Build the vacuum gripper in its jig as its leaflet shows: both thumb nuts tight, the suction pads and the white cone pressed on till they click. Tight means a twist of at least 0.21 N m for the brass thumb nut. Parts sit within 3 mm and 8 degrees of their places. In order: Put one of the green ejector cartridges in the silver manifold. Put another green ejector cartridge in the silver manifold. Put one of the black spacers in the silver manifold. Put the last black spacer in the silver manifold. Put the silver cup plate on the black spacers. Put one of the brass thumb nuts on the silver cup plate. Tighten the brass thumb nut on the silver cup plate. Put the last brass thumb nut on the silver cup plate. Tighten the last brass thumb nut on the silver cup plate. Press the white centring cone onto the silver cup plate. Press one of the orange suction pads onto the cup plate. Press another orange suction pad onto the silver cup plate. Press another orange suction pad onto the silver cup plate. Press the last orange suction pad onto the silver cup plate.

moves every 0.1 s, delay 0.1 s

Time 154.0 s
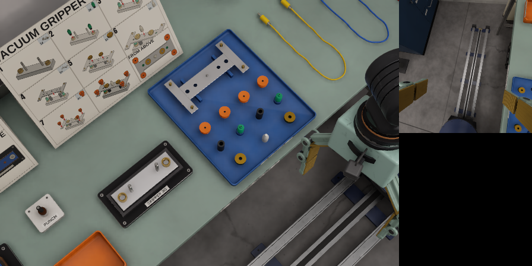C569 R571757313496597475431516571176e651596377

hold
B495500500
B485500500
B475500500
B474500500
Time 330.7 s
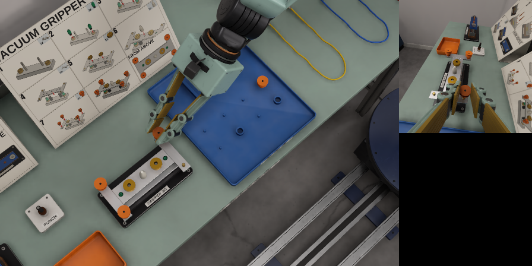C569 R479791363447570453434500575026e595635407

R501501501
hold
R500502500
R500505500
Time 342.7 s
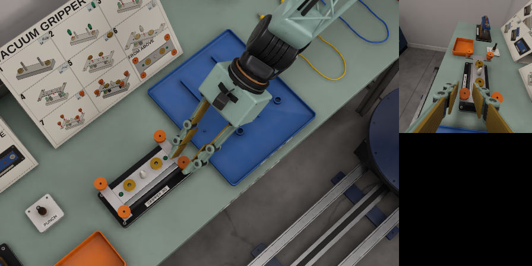C569 R494791347447571454434500576038e601631397

R527462508500500500530
R534468511
R537472512
R535475511
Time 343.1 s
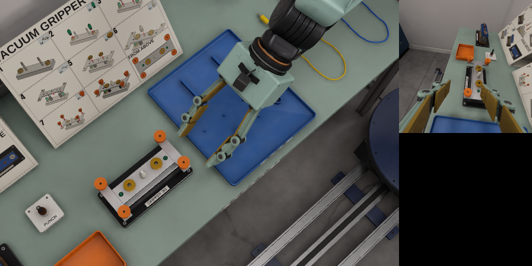C569 R504775350446570454435499576080e615617400

R528481508
R519488505
R510495502
hold
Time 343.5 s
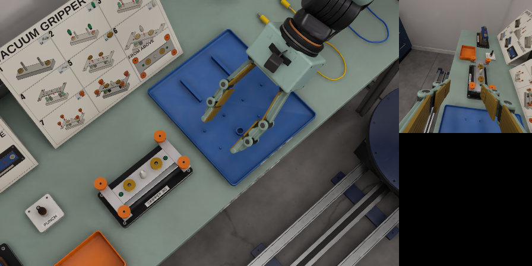C569 R517766355446570454435499576080e628608403

hold
R500500500
hold
hold
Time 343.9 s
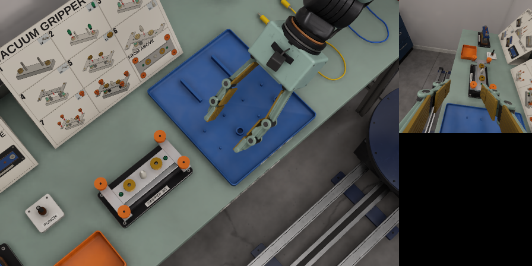C569 R517766355446571454435500576080e628608403

hold
hold
hold
hold
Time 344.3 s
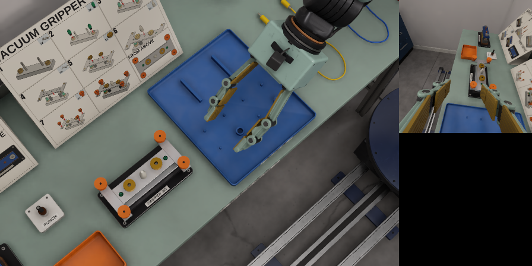C569 R517766355447571454435500576080e628608403

hold
hold
hold
hold
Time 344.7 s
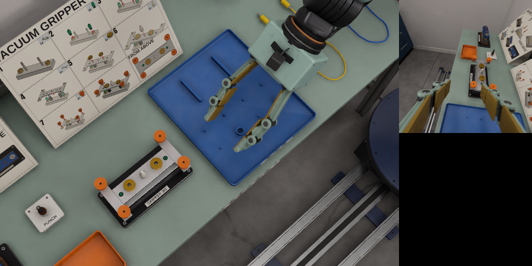C569 R517766355447571454435500576080e628608403

done
